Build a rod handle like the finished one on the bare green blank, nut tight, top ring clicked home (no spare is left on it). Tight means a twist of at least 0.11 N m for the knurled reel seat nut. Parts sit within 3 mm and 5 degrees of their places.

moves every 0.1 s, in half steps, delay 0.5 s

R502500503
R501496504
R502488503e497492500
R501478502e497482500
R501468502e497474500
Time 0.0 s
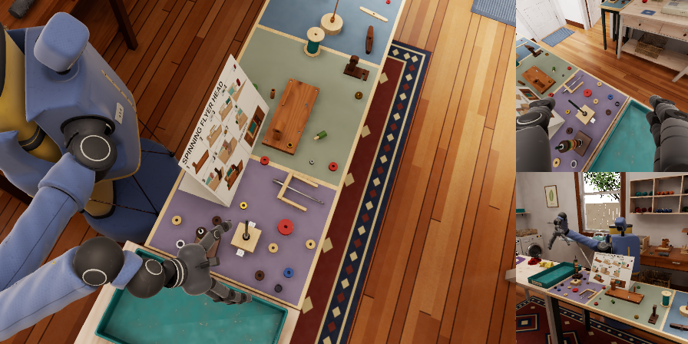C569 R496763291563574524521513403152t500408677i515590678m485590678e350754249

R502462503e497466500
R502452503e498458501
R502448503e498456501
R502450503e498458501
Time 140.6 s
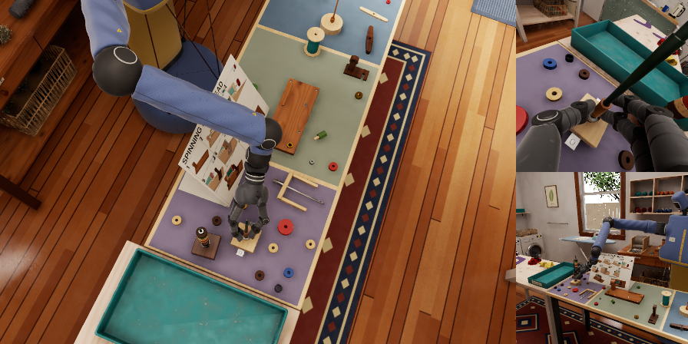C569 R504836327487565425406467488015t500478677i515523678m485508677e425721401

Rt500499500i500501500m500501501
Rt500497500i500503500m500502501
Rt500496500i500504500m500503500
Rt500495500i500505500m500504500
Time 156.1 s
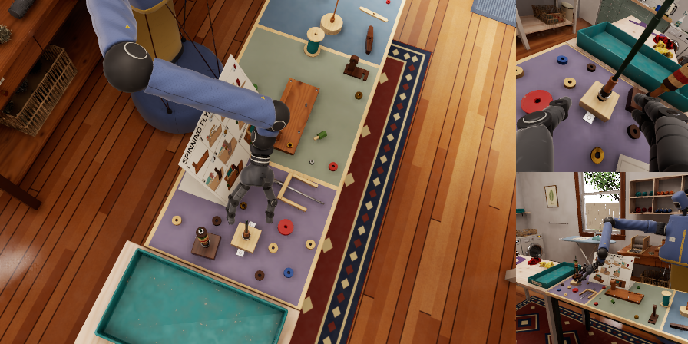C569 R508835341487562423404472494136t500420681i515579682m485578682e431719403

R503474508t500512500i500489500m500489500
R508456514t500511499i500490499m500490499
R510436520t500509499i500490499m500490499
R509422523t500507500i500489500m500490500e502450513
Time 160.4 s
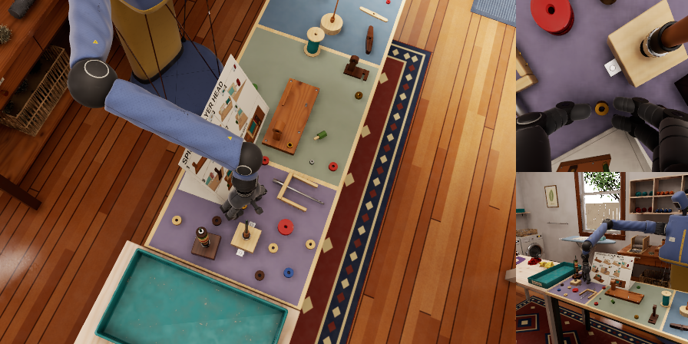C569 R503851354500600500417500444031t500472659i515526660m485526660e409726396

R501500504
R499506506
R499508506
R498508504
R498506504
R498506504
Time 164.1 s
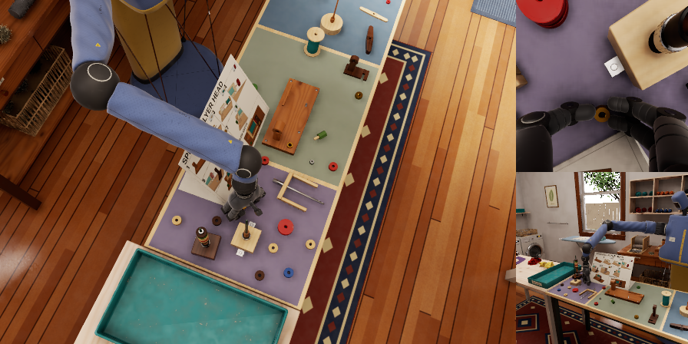C569 R502857354500600500417500444016t500479658i515517659m485519660e410729396

R502428499500504500500
R501410494500504500500
R500402490500506500500
R500398483500512500500t500503499i500499500m500495498
R498402477501516502500
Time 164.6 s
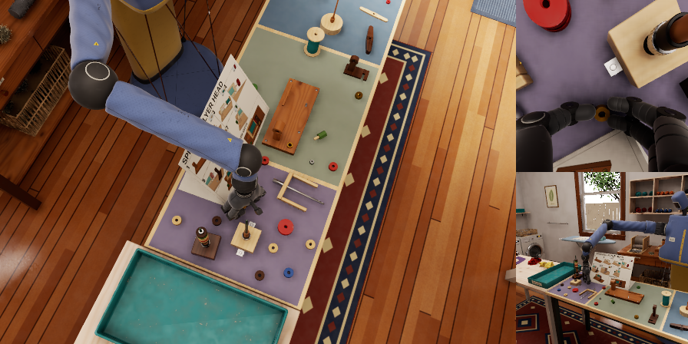C569 R503849354500600500417500445016t500479658i515517659m485519660e408726396

R495402469501518502500e522458514
R490404465501520502500e526442518
R489402464498520501500e526446518
R489402464498520501500e530456518
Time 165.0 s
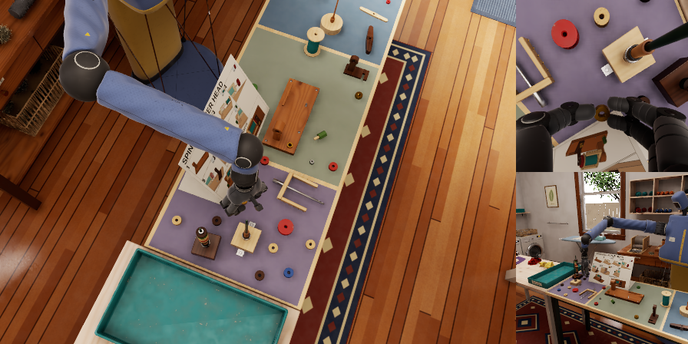C569 R503828350501600500413500451016t500479658i515517659m485519660e406717397

R491408464501522502500e542456524
R497414462500524500500e551462523
R509430461498518501500e567484521
R518452460498512501500e583504519
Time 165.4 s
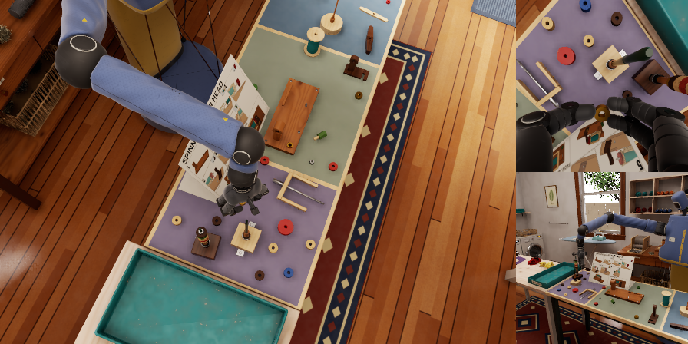C569 R501808342501600500407500464016t500479658i515516659m485519660e409705400

R523470466498508501500
R516484478498506501500
R509490491
hold
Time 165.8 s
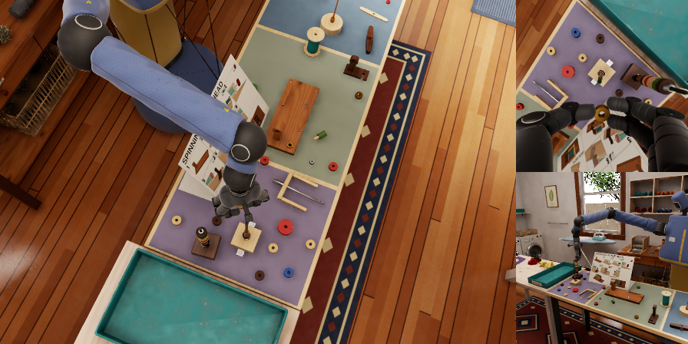C569 R501792333501600500402501479016t500479658i515516659m485519660e416696405

hold
hold
hold
hold
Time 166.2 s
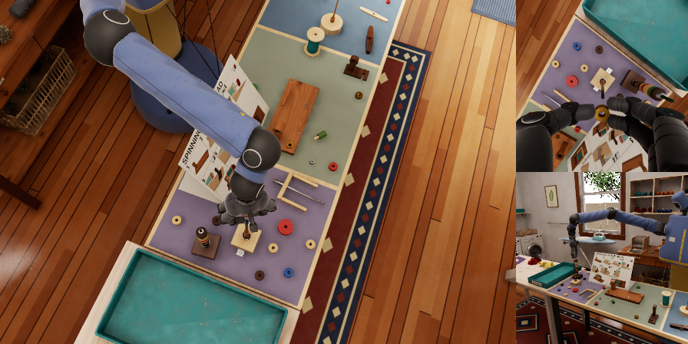C569 R505789328500600500402500482016t500479658i515516659m485519660e427697408

hold
R497498507
Rt500503500i500499500m500494497
hold
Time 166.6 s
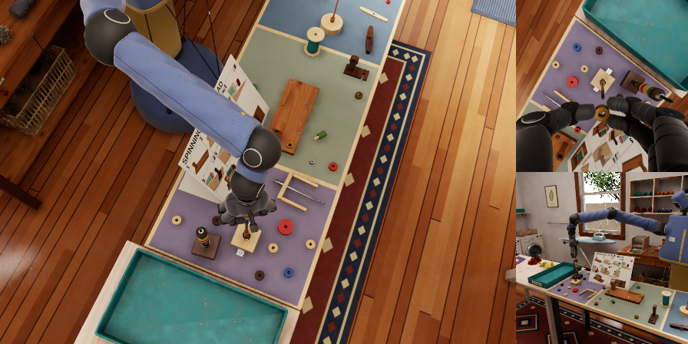C569 R504789328500600500402500482016t500479658i515516659m485519660e427697408

hold
hold
R499508496
R498520487
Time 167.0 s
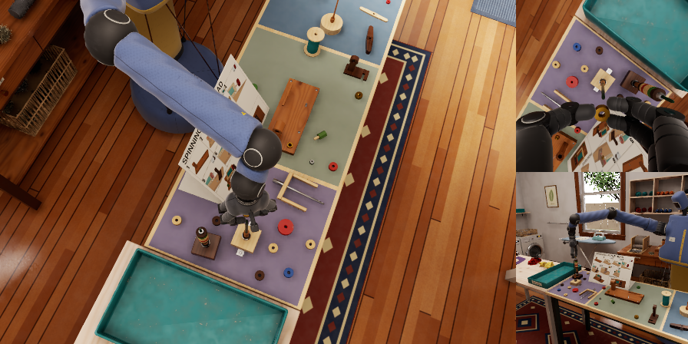C569 R504789328500600500402500482015t500479659i515516659m485519660e427697408

R498526487
R500526493
R500522500
R498520504
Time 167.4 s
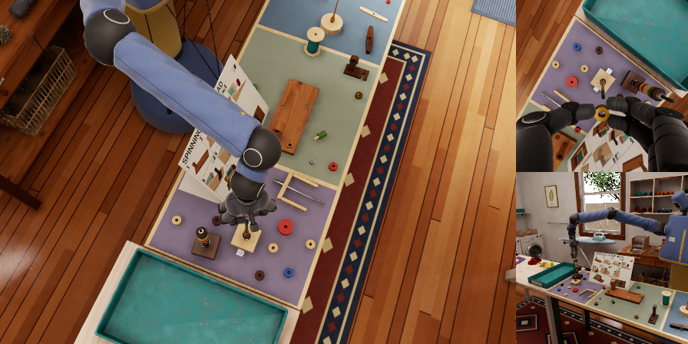C569 R504791327500600500402500482015t500479659i515515659m485519660e427697408

R498526504
R498534504
R500538503
R498538504
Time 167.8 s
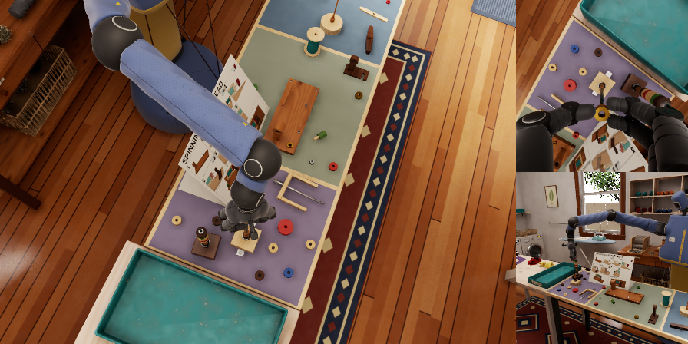C569 R504797325500600500402500482015t500479659i515515659m485519660e429702407

R498534504494500502500
R499526506485500503500
R497516507474500504500
R497508507466500505500
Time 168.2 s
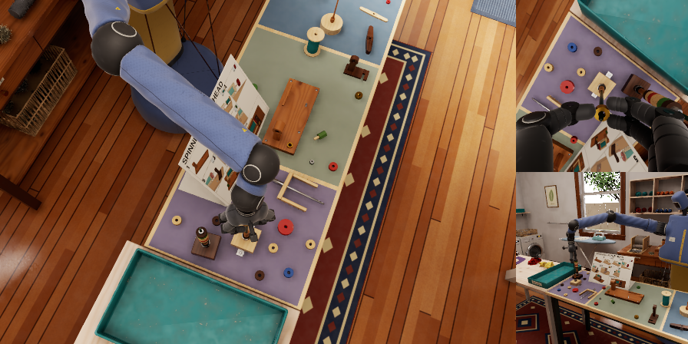C569 R504805325500600500402500482015t500479659i515515659m485519660e428705405

R499508506465500506500
R499510506465500506500
R499512506465500506500
R499512506463500507500e498508497
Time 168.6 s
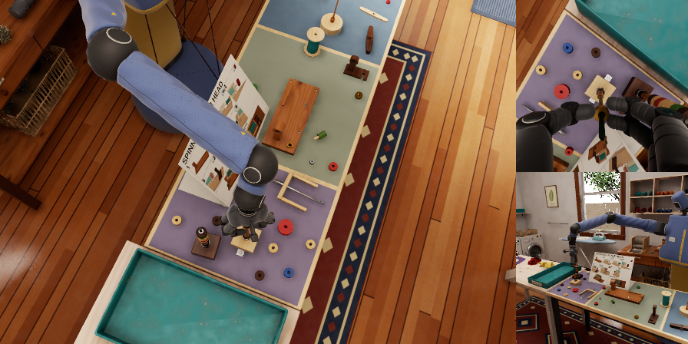C569 R504811325497599489402496482015t500479659i515515659m485518660e422706403

R499510506463500507500e505522494
R499510506463500507500e510520497
R499512506463500507500
R499514506465500506500
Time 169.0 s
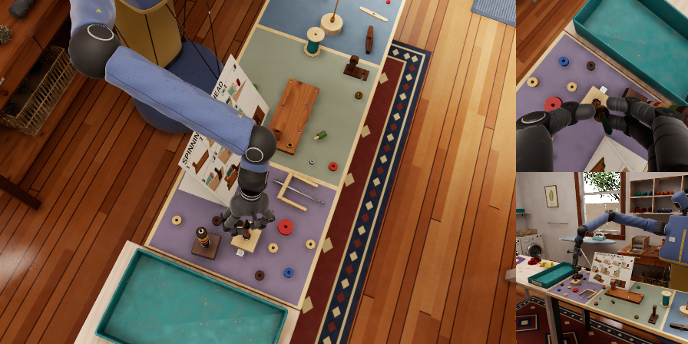C569 R504814324493592461402486485016t500478659i515515659m485518660e416703403

R499526506476500505500
R500542503487500502500e519546492
R500548503e507560485
R497546502e506552488
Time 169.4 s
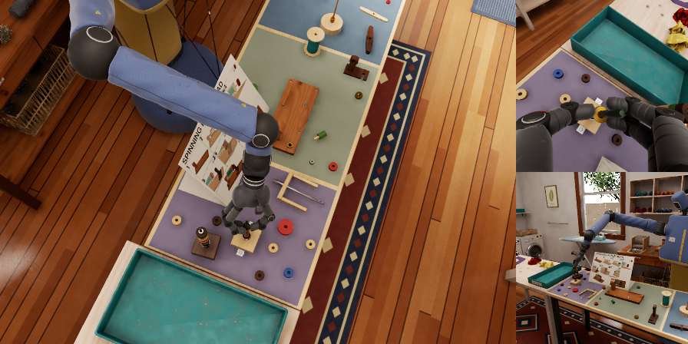C569 R504816324489580441403479489015t500478659i515515659m485518660e417704402

R497532502
R500518503
R500506503t500504498m500496498
R500500503
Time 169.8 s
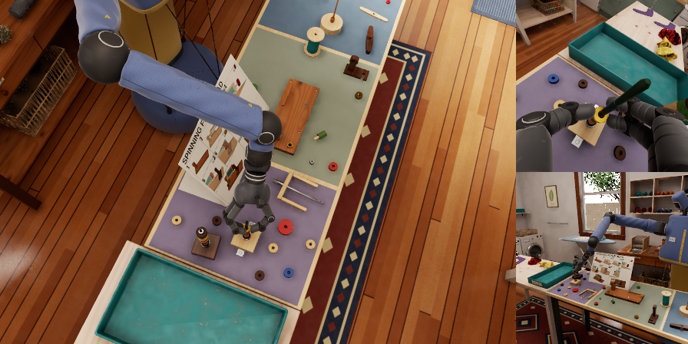C569 R504824324488572432403476492015t500478659i515515659m485518660e420711401

hold
hold
hold
hold
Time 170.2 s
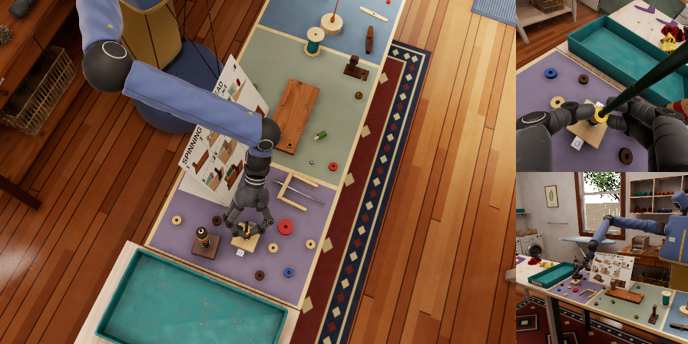C569 R504829324488572432403476492015t500479659i515515659m485518659e421715401

hold
hold
hold
hold
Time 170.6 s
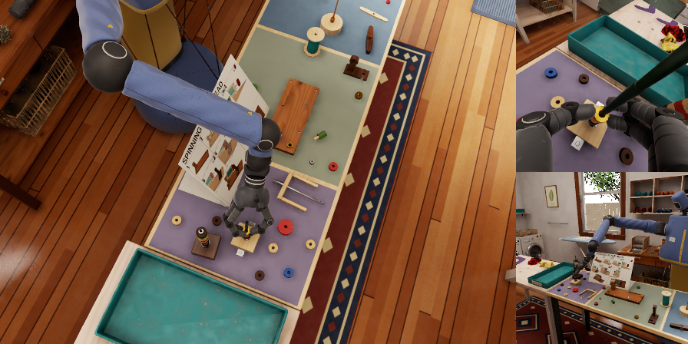C569 R504830324488572432403476492015t500479659i515515659m485518659e421715401

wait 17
Rm500496499
hold
hold
hold
hold
hold
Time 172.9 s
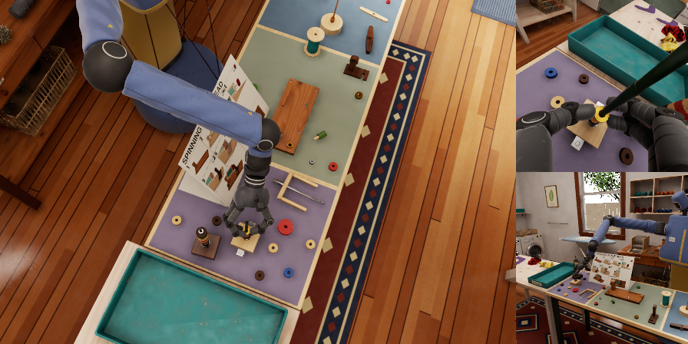C569 R504830324488572432403476492015t500479659i515515659m485518659e421715401

hold
hold
hold
hold
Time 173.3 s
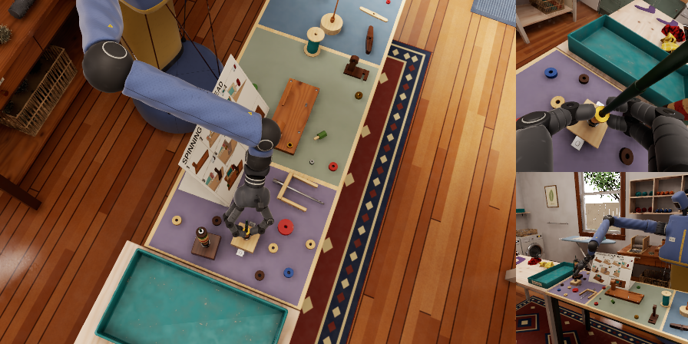C569 R504830324488572432403476492015t500479659i515515659m485518660e421715401

hold
hold
hold
hold
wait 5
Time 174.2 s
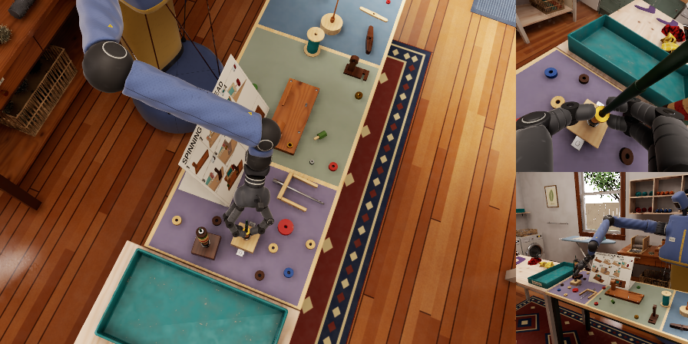C569 R504830324488572432403476492015t500479659i515515659m485518660e421715401

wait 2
Rt500502499m500498499
Rt500499500m500501500
Rt500498500i500502500m500502500
Rt500497500i500503500m500503500
R500496503t500496500i500505500m500504500
Rt500492500i500511501m500508500
Rt500491500i500512501m500509500
Rt500494500
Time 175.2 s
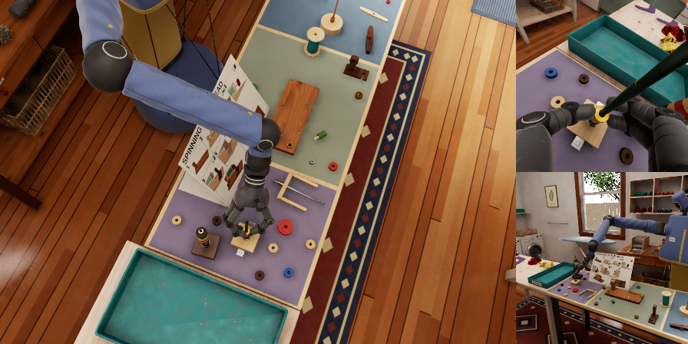C569 R504830324488572432403476492017t500478659i515515659m485519660e421715401

Rt500498500
Ri500502500
hold
hold
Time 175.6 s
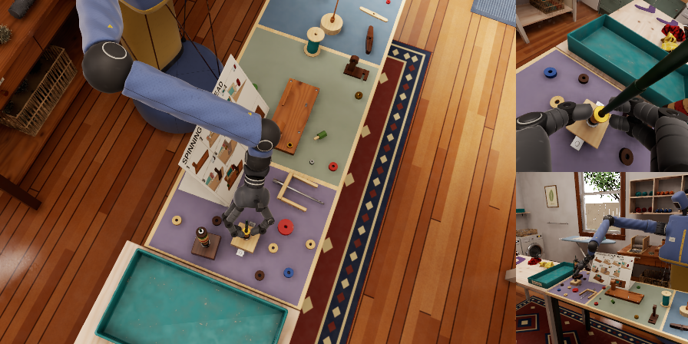C569 R504830324488572432403476492033t500470659i515525660m485527660e421715401

R497496510
R494496519
R492494533
R488494548
R494492549
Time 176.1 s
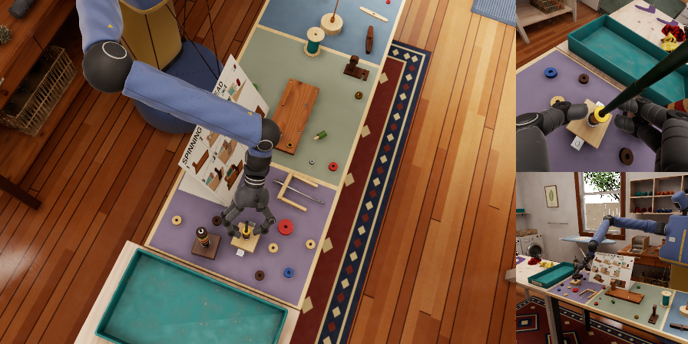C569 R504830324488572432403476492040t500468659i515530660m485530660e421715401

R511488539
R522484526
R522486516
R513490508
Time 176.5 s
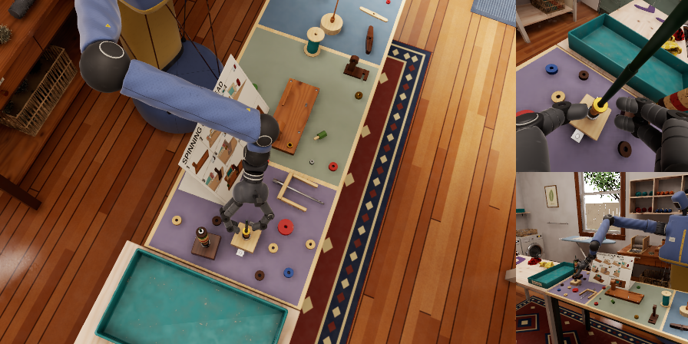C569 R502829331488572432403476492040t500468659i515530660m485530660e419714400

hold
R500494503
hold
hold
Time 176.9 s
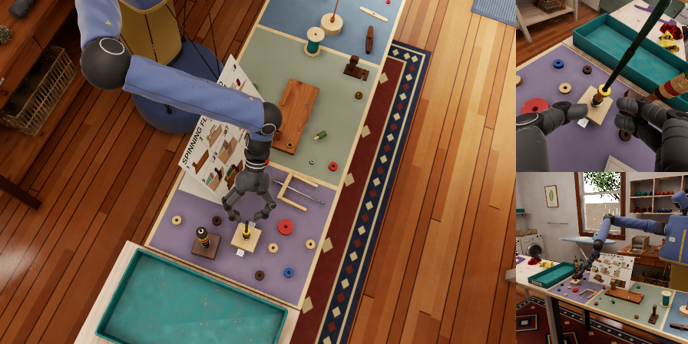C569 R506827336488572432403476492040t500468659i515530660m485530660e421712401

hold
hold
R498496501
hold
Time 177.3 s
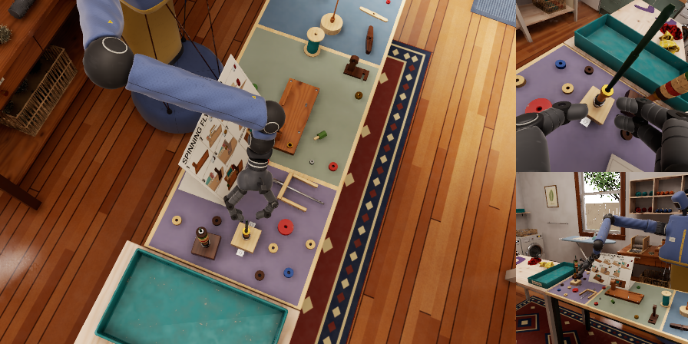C569 R506827337488572432403476492040t500468659i515530660m485530660e422712402

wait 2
Rt500497503i500503503m500503503
Rt500485512i500517513m500517513
Rt500467519i500539519m500539519
Rt500451515i500549514m500549514
Rt500457505i500540504m500540504
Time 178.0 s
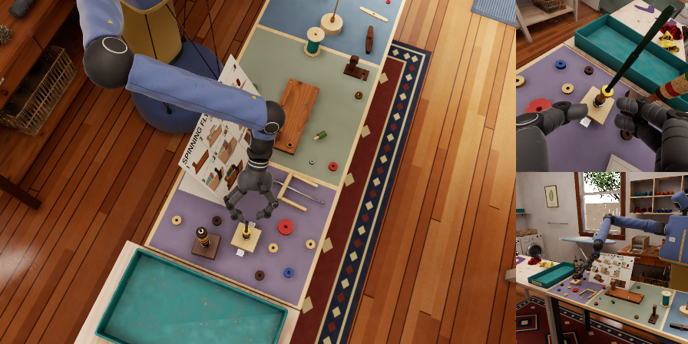C569 R506827336488572432403476492040t500468659i515530660m485530660e422712402

Rt500474498i500521499m500521499
Ri500509499m500509499
hold
Rt500501500i500499500m500499500
R502488499498500501500t500510500i500490500m500490500
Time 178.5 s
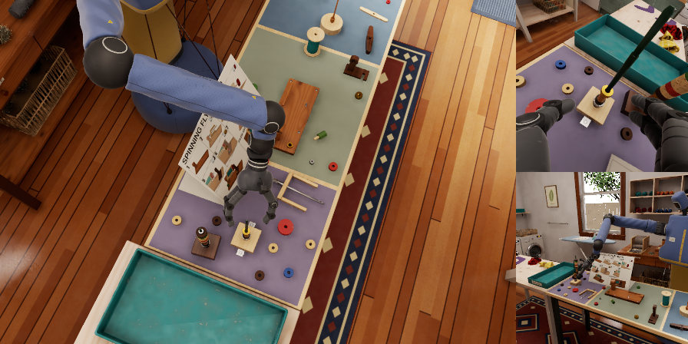C569 R506827336488572432403476492141t500418679i515582679m485582679e422712402

R503476490t500512500i500488500m500488500
R506458481498502501500t500511499i500489499m500489499
R506442471496502501500t500508499i500490499m500489499
R509426464494502499500t500507500i500489500m500489500
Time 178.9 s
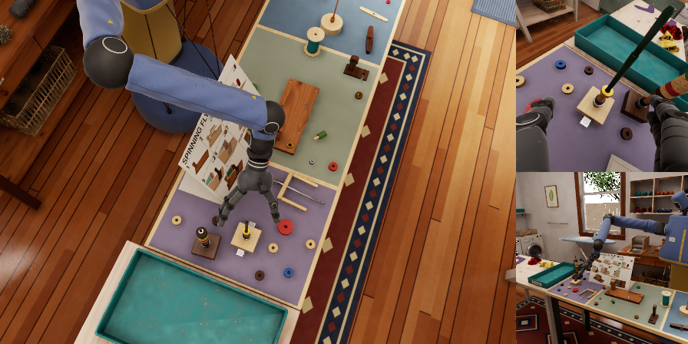C569 R506827336488572432403476492152t500409677i515590678m485590678e422712402

R510416456494502499500t500506500i500488500m500488500e513472511
R513410453494502502500t500506500i500488500m500487500e519474513
R515406452494502502500t500507500i500488500m500488500e522476514
R515414449491504501500t500508500i500488500m500488500
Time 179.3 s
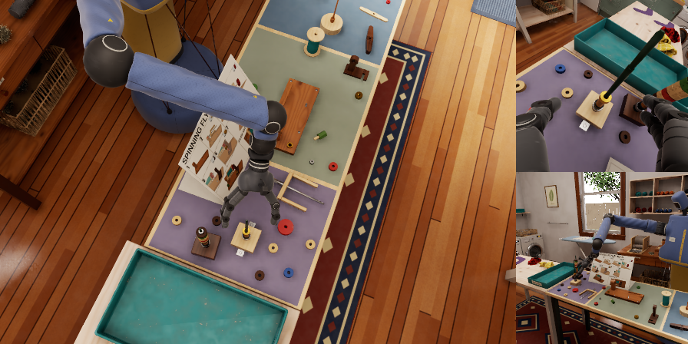C569 R508819332487571431403475493129t500423676i515575678m485574678e423709402

R519420442488504501500t500509500i500488500m500488500
R531436433484506502500t500509500i500488500m500488500
R543456427478510504500t500509500i500488500m500488500
R551490427472512503500t500509500i500488500m500488500
